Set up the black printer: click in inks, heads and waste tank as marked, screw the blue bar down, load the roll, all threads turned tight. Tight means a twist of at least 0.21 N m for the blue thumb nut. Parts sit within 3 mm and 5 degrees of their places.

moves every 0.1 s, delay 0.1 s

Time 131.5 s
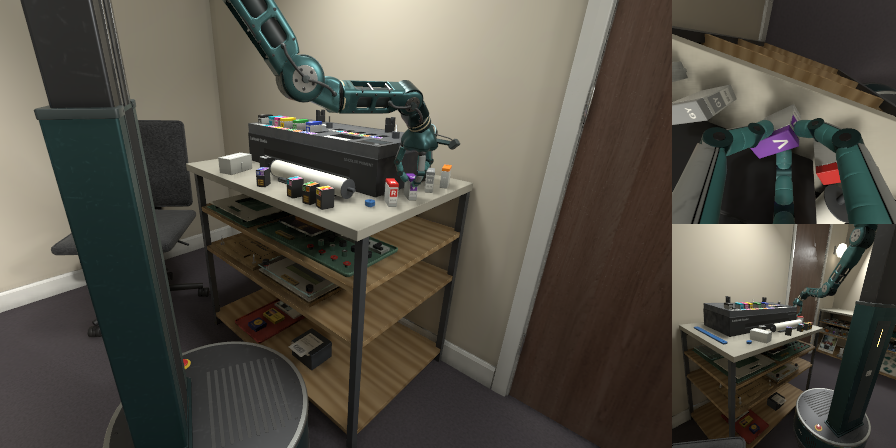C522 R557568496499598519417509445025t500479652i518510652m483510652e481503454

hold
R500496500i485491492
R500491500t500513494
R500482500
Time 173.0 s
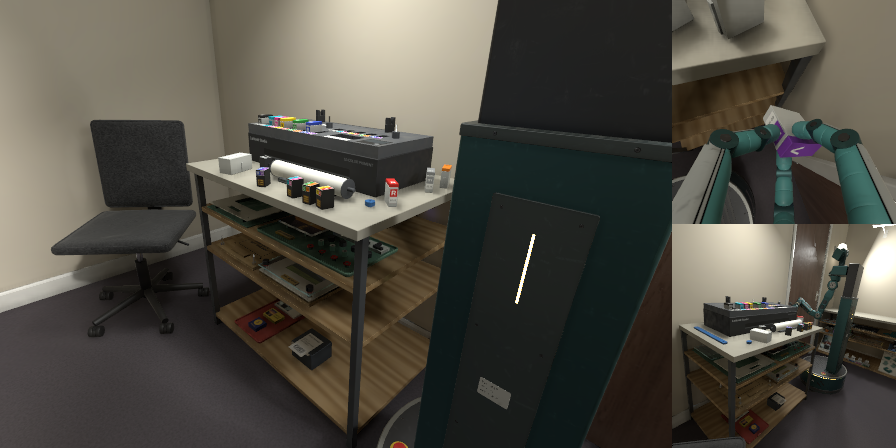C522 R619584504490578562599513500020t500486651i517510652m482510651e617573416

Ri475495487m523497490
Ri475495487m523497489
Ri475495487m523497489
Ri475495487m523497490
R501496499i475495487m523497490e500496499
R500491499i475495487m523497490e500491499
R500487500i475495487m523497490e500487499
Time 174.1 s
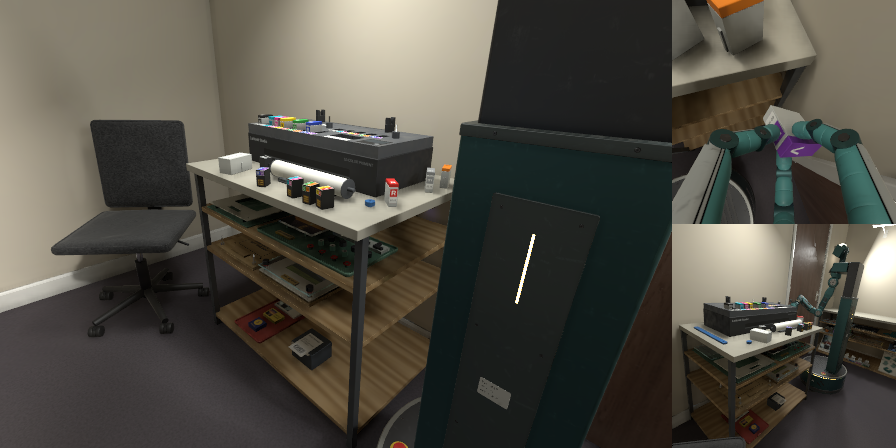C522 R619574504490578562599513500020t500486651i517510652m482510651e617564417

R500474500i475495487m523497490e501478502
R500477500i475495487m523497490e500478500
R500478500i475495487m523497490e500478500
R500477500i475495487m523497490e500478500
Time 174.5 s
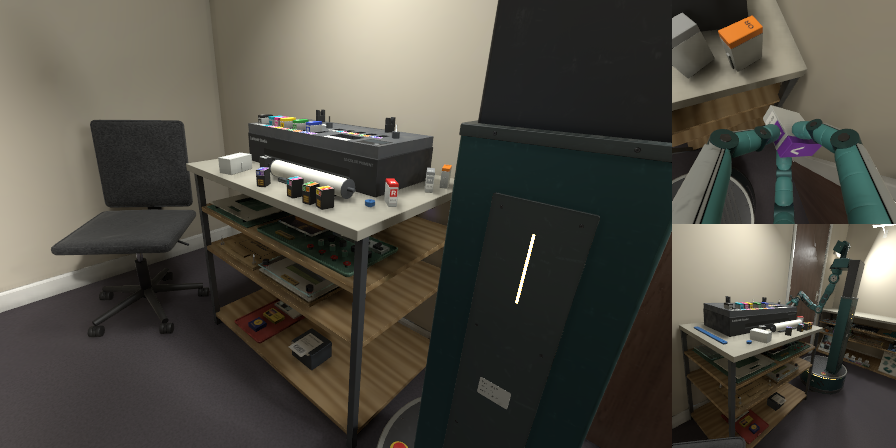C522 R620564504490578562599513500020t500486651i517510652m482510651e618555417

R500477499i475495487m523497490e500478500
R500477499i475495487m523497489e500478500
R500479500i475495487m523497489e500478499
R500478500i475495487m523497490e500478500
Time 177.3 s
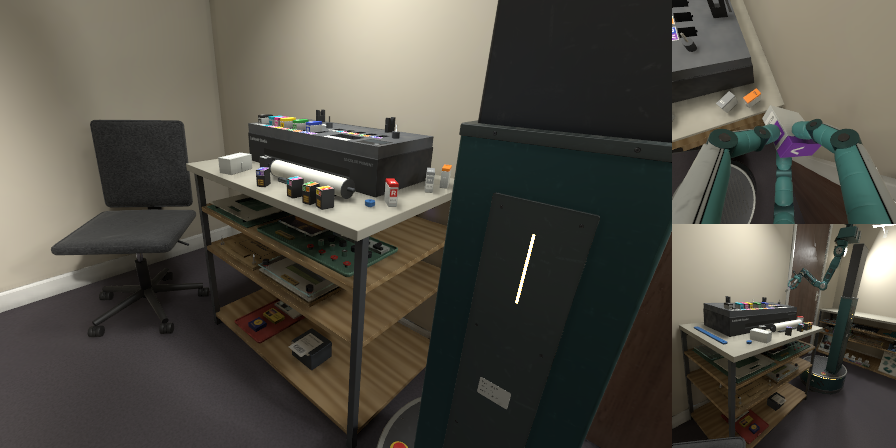C522 R619506504490578562599513500020t500486650i517510652m482510651e617495416

Ri475494487m523497490
Ri475494487m523497490
Rt499505498i475494487m523497490
Rt499505498i475494487m523497490
Rt499505498i475494487m523497490 B497500496
Ri475494487m522497490 B492500490
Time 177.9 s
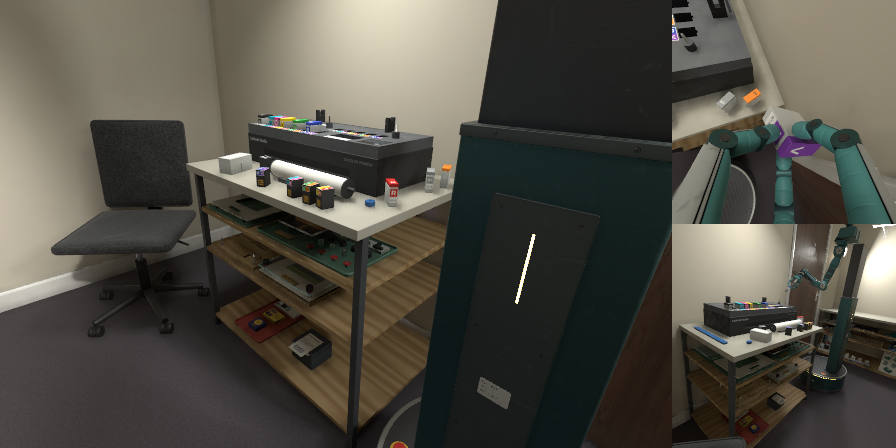C522 R620506504490578562599513500020t500485650i517510652m482510651e617495416

Ri475494487m523497490 B485500482
Ri475494487m523497490 B479500475
Ri475494487m523497490 B473501467
R499498498i475494487m523497490 B467501460
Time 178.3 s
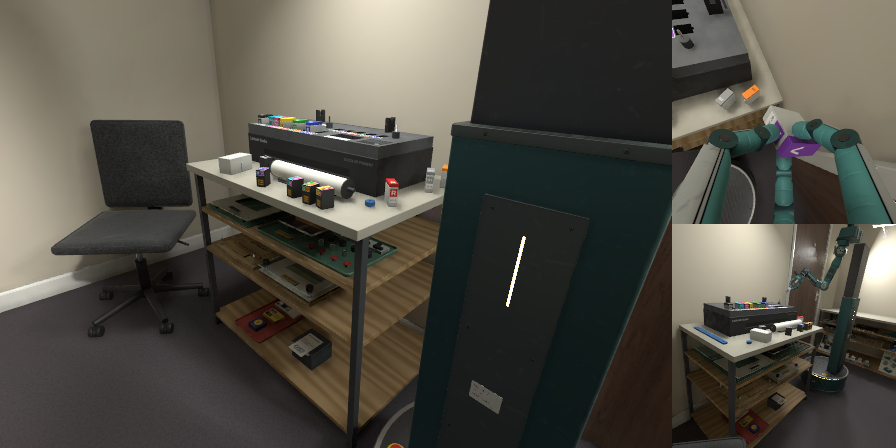C522 R622506498493578562599513495020t500486650i517510652m482510651e614495409

Ri475494487m523497490 B461502454
R500499499t499505498i475494487m523497490 B456502449
Rt499505498i475494487m523497490 B452503443
Rt499505498i475494487m523497490 B447503438
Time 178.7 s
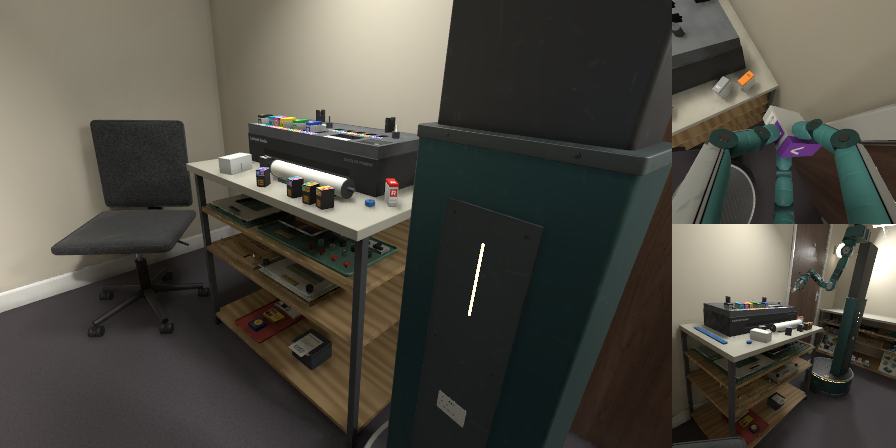C522 R626506481502578563597513481020t500485651i517510652m482510651e605495394

Rt499505498i475494487m523497490 B442504432
R499499499t499505498i475494487m523497490 B439504428
Ri475494487m523497490 B435505423
Ri475494487m523497490 B433505421
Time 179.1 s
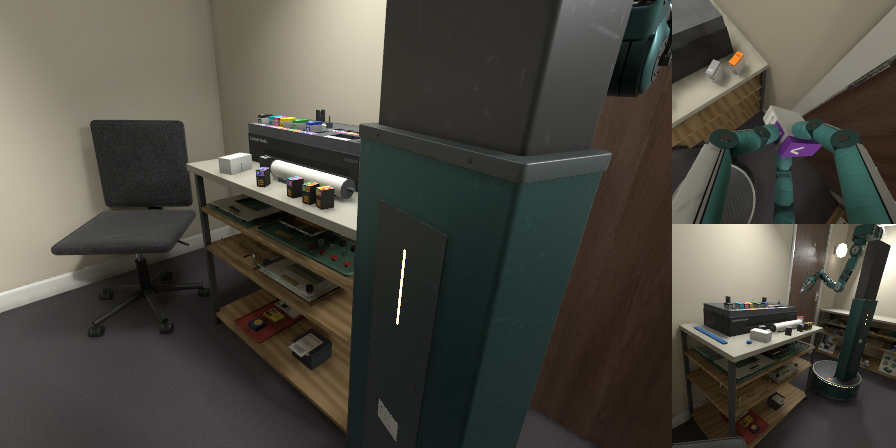C522 R627506456514578561592513462020t500486651i517510652m482510651e588495375

Rt499505497i475494487m523497490 B430505419
Rt499505497i475494487m523497490 B428506417
Rt499505498i475494487m523497490 B426506413
Rt499505498i475494487m523497490 B426506412
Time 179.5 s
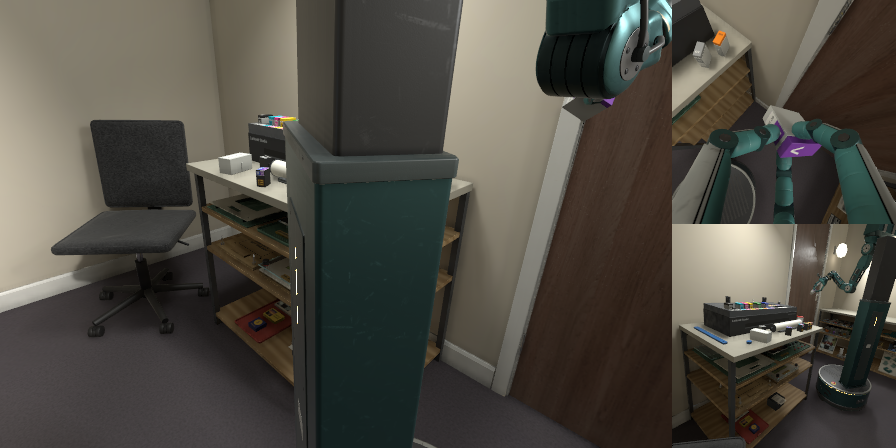C522 R621506428529578556580513441020t500486650i517510652m482510651e563495358

Rt499505498i475494487m523497490 B426506414
Rt499505498i475494487m523497490 B426506413
Rt499505498i475494487m523497490 B427506414
Rt499505498i475494487m523497490 B429506416
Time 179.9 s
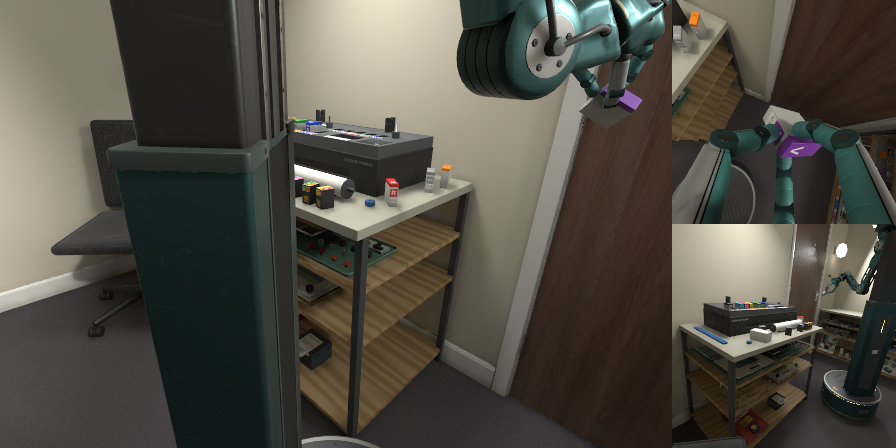C522 R606505397543578545560513421020t500486651i517510652m482510651e534495347

Ri475494487m523497490 B430506417
Ri475494487m523497490 B432506421
Rt499505497i475494487m523497490 B435506425
Rt499505497i475494487m523497490 B439505430
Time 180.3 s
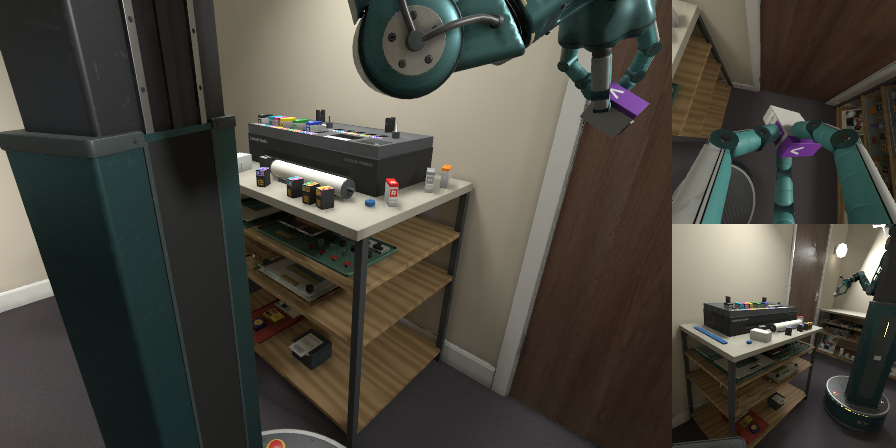C522 R589505377552578535542513410020t500486651i517510652m482510651e506495343

Rt499505498i475494487m523497490 B442505434
Rt499505498i475494487m523497490 B446504439
Rt499505498i475494487m523497490 B451504444
R501500501t499505498i475494487m523497490 B457503451
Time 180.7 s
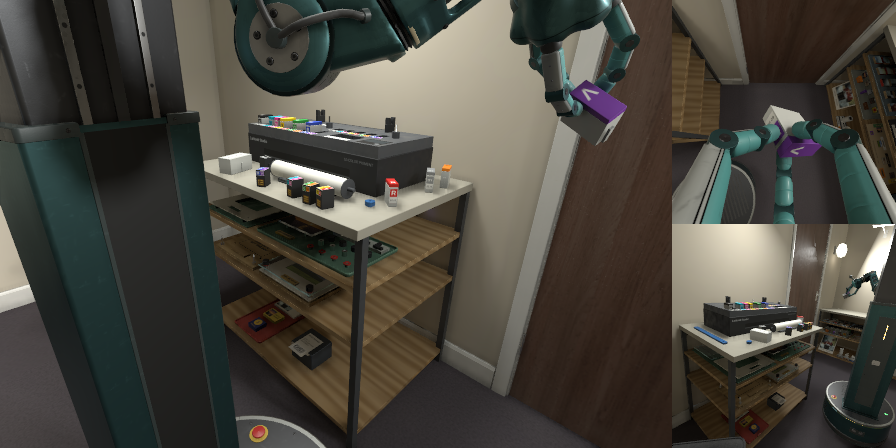C522 R570505363558578524523513404020t500486651i517510652m482510651e483495345

Rt499505498i475494487m523497490 B462503458
R502501500t499505498i475494487m523497490 B467502466
Rt499505498i475494487m523497490 B473502473
Rt499505497i475494487m523497490 B479501481
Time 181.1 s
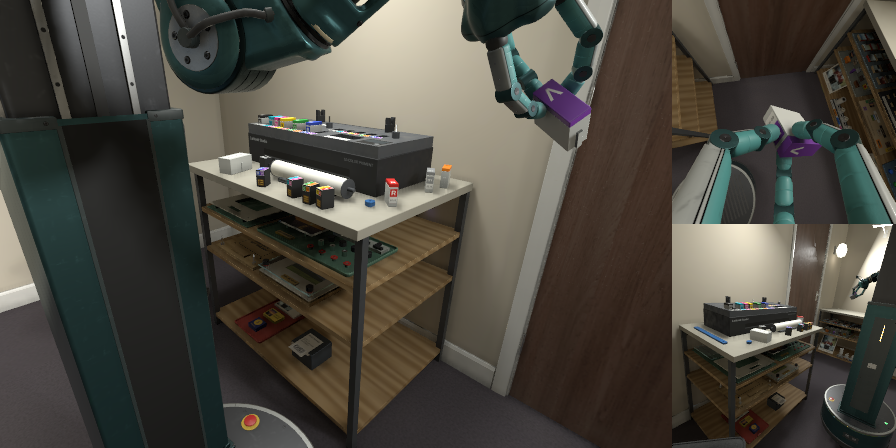C522 R557505355561578516510513401020t500486651i517510652m482510651e469495349

R501500500t499505497i475494487m523497490 B485501487
Rt499505498i475494487m523497490 B491501493
Rt499505498i475494487m523497490 B495501499
R502501500t499505498i475494487m523497490 B492501507
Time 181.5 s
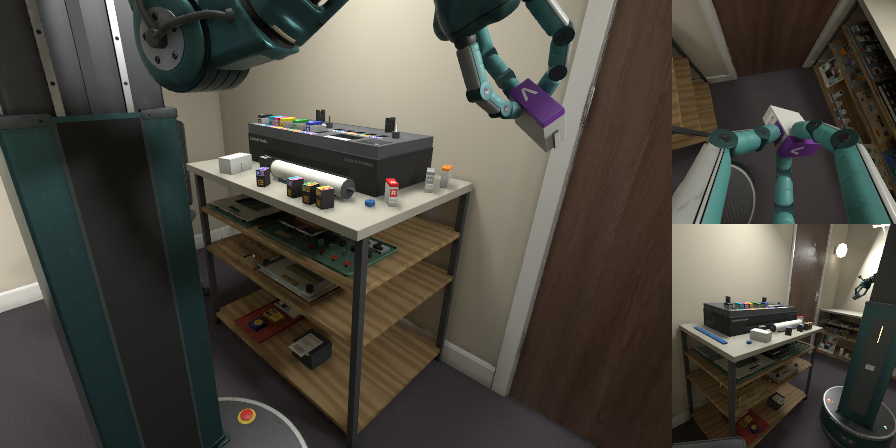C522 R552505355561578514507512401020t500486651i517510652m482510651e465495351

Rt499505498i475494487m523497490 B482501518
Rt499505498i475494487m523497490 B469500533
R495497504500500499500t499505498i475494487m523497490 B458499551
Rt499505498i475494487m523497490 B448497565
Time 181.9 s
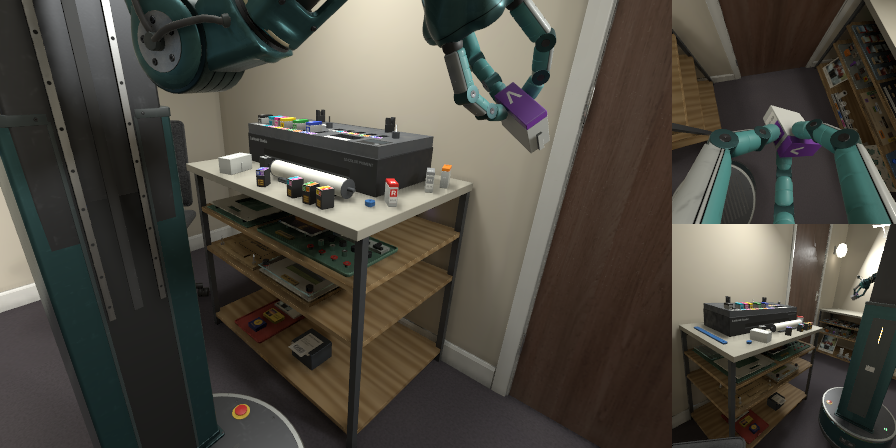C522 R545506368560578518513513402020t500486651i517510652m482510651e457495360

R496498504t499505497i475494487m523497490 B440496573
Rt499505497i475494487m523497490 B435495577
Rt499505498i475494487m523497490 B432494579
R499499499t499505498i475494487m523497490 B431493579
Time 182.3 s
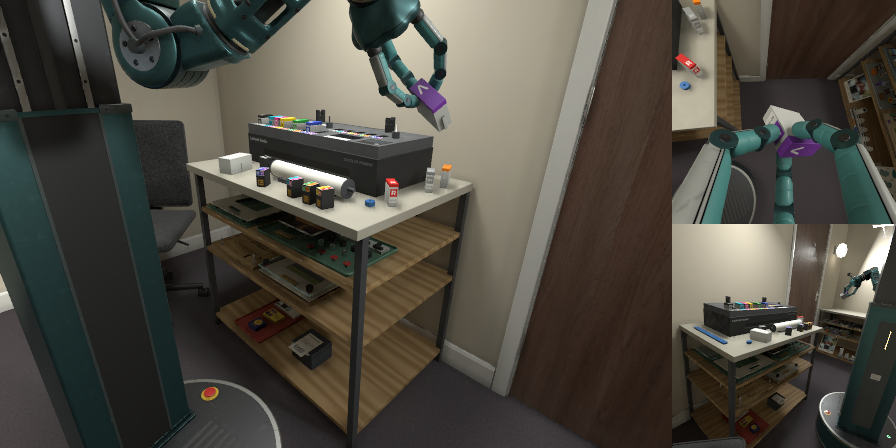C522 R526506403556578528529513405020t500486650i517510652m482510651e438495382

Rt499505498i475494487m523497490 B431493576
Rt499505498i475494487m523497490 B436494569
Rt499505498i475494487m523497490 B442494561
Rt499505498i475494487m523497490 B450495552
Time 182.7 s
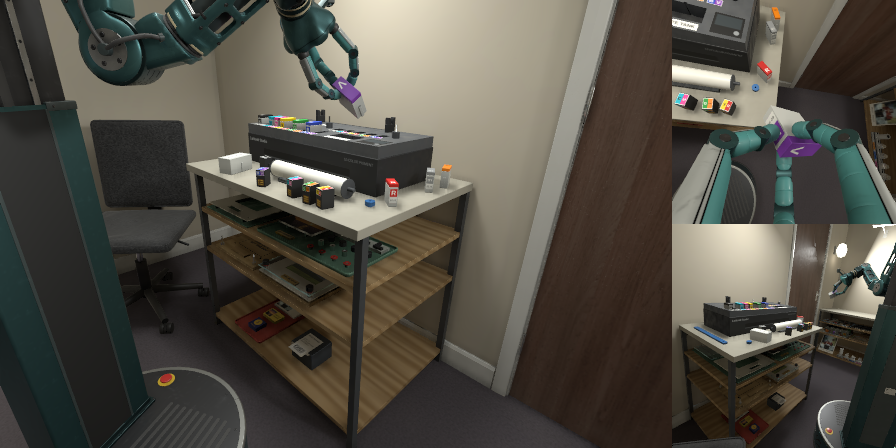C522 R490505443549578540550512414020t500486651i517510652m482510651e414495400

Rt499505497i475494487m523497490 B459496539
R504501497t499505497i475494487m523497490 B470497526
R503500497t499505498i475494487m523497490 B483497514
R504500497t499505498i475494487m523497490 B495498505
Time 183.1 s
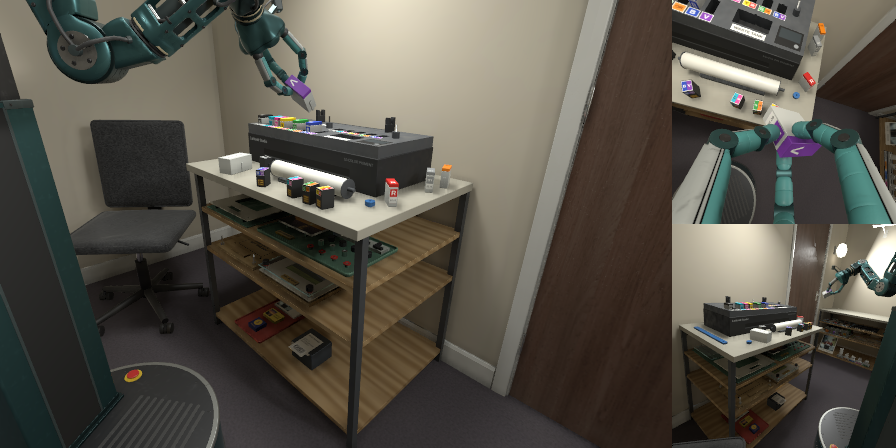C522 R474505456545578544558513419020t500486650i517510652m482510651e401495407

Rt499505498i475494487m523497490 B509498509
Rt499505498i475494487m523497490 B522498524
R503502501t499505498i475494487m523497490 B535499545
Rt499505498i475494487m523497490 B546501563
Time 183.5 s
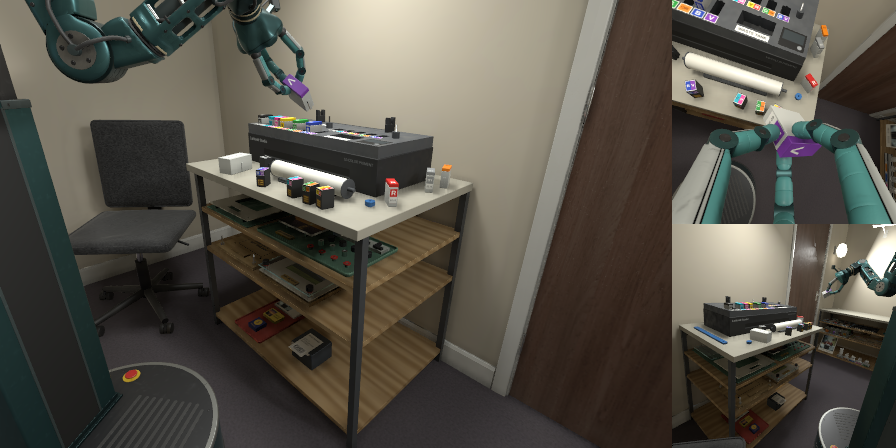C522 R479505459543577546561513422020t500486651i517510652m482510651e409495407

Rt499505498i475494487m523497490 B555502573
R502501502t499505497i475494487m523497490 B561503579
Rt499505497i475494487m523497490 B566505584
R501500501500499500500t499505498i475494487m523497490 B567505586
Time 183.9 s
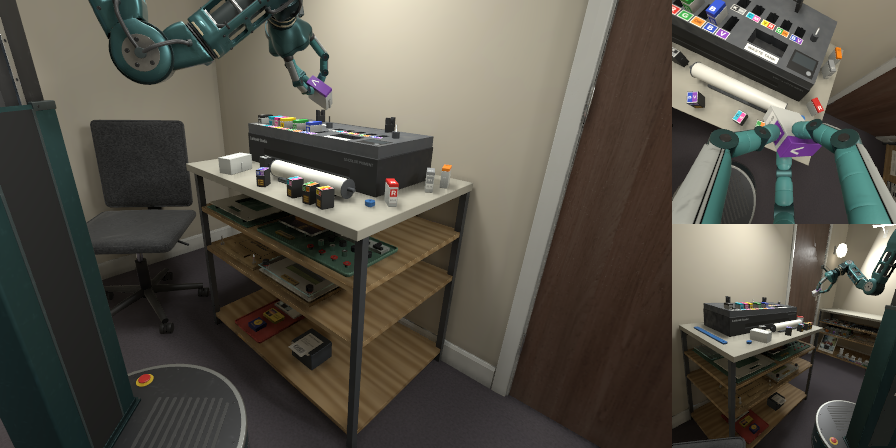C522 R489506476535578553573513433020t500486650i517510652m482510651e432495415

Rt499505498i475494487m523497490 B567506584
R500500501t499505498i475494487m523497490 B562505577
Rt499505498i475494487m523497490 B556505569
Rt499505498i475494487m523497490 B547504557
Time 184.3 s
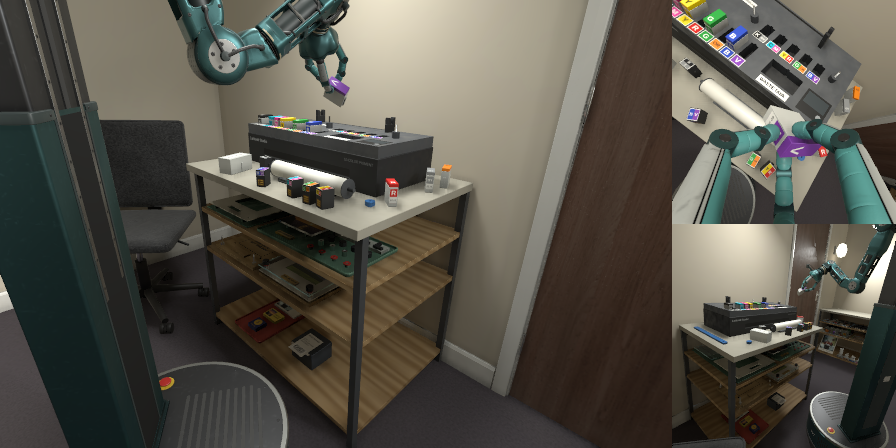C522 R499506504520578560587513453020t500486651i517510652m482510651e455495429

Rt499505498i475494487m523497490 B536503544
R497498498t499505497i475494487m523497490 B524503528
Rt499505497i475494487m523497490 B511502512
R498498497500501500500t499505498i475494487m523497490
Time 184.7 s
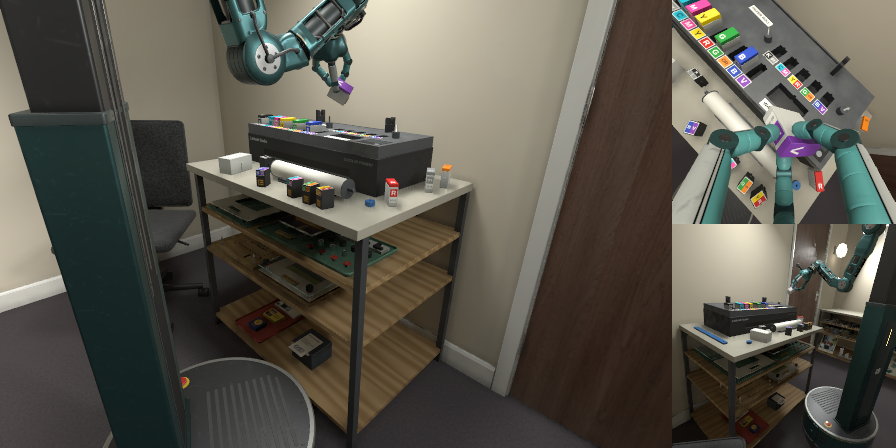C522 R500506516514578561592513462020t500486650i517510652m482510651e463495436

R498498497t499505498i475494487m523497490
Rt499505498i475494487m523497490
Rt499505498i475494487m523497490
Rt499505498i475494487m523497490
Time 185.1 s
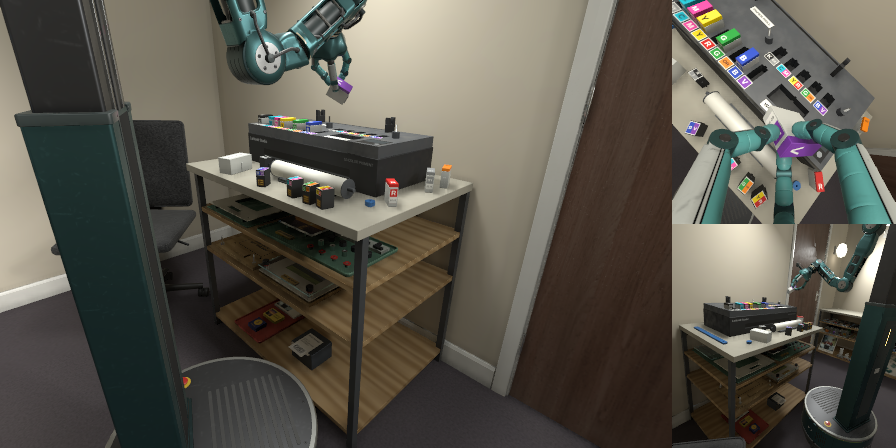C522 R499505514515578561591513461020t500486651i517510652m482510651e463495436

Rt499505498i475494487m523497490
Rt499505498i475494487m523497490
Rt499505497i475494487m523497490
Rt499505497i475494487m523497490
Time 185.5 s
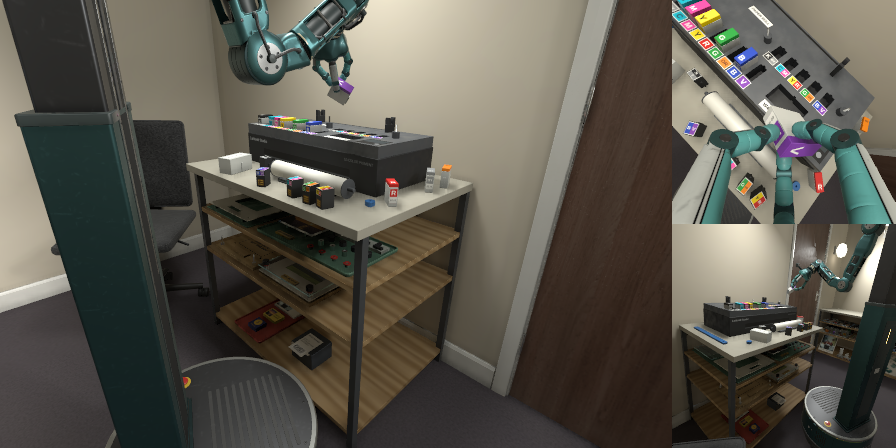C522 R500506515515578561591513461020t500486651i517510652m482510651e463495436

Rt499505498i475494487m523497490
R499502504499498498500t499505498i475494487m523497490 B500500500
R496505513497493492500t499505498i475494487m523497490
R492509522495488487500t499505498i475494487m523497490
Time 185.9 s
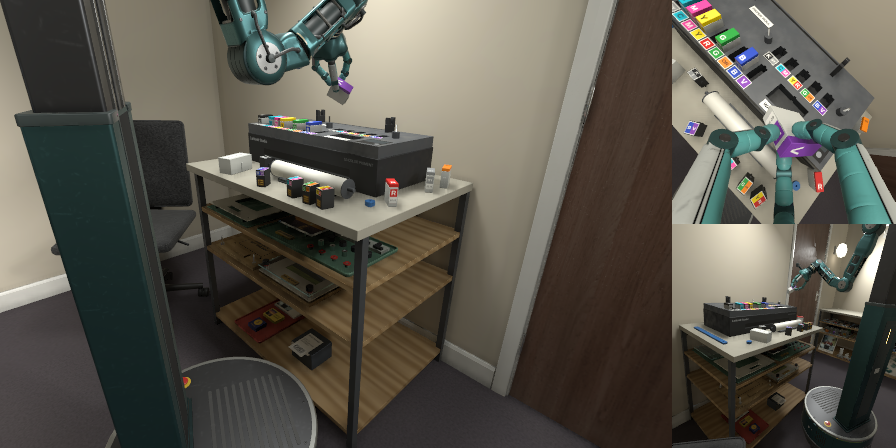C522 R499506516516578560592511462020t500486651i517510652m482510651e463495437

R488512529493484482500t499505498i475494487m523497490
R486514534491481479500t499505498i475494487m523497490
R485515537490479478500t499505498i475494487m523497490
R485515537489479478500t499505497i475494487m523497489
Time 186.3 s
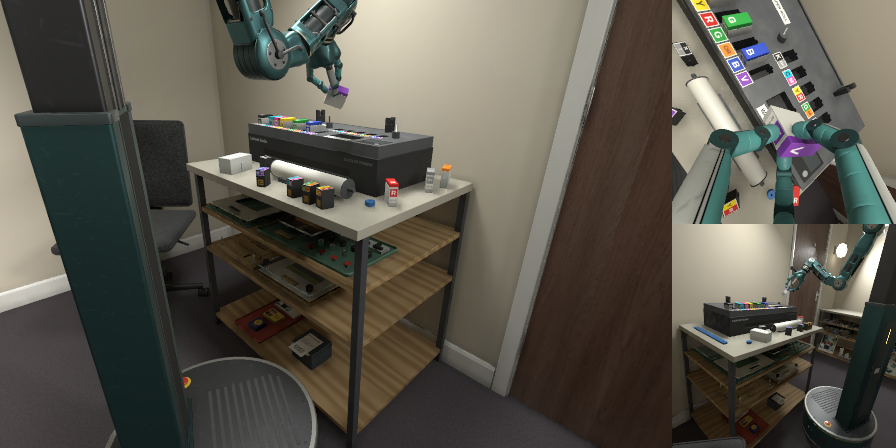C522 R495512528522580555597482486020t500486651i517510652m482510651e464491449

R484515536488479478500t499505497i475494487m523497489
R484513535488479478500t499505497i475494487m523497489
R484513533488478479500t499505498i475494487m523497490
R485511530488479481500t499505498i475494487m523497490
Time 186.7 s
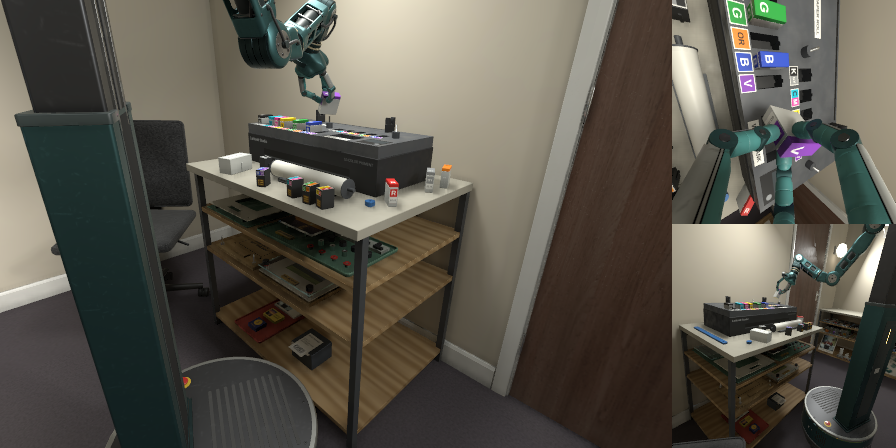C522 R490518544532581549586454521020t500486650i517510652m482510651e462484464

R487509526488481483500t499505498i475494487m523497490
R490511520490484486500t499505498i475494487m523497490
R492517513492488490500t499505498i475494487m523497490
R495521507495493494500t499505498i475494487m523497490
